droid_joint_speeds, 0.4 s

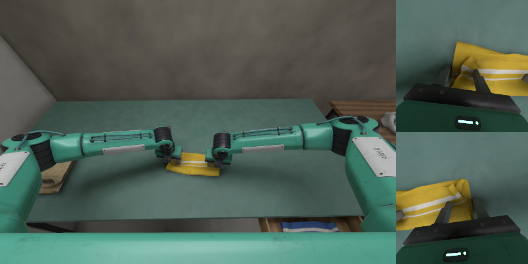R joints 71 30 -106 105 59 -67 92, 498 -85 815, 12 4 -99, -13 -99 -5, 53. L joints 63 36 -95 103 59 -70 64, 521 121 815, 10 -7 -99, -15 -99 5, 56. Torso joints 716. Base. Head 0 50. Camera 128 0 1504, 64 0 -77, 0 -100 0

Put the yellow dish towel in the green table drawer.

[0.00, -0.03, 0.00, -0.01, -0.01, -0.02, 0.02, 0.69, 0.00, -0.02, 0.00, 0.00, 0.00, -0.02, 0.02, 0.67, 0.000, 0.000, 0.000, 0.000, 0.00, 0.00]
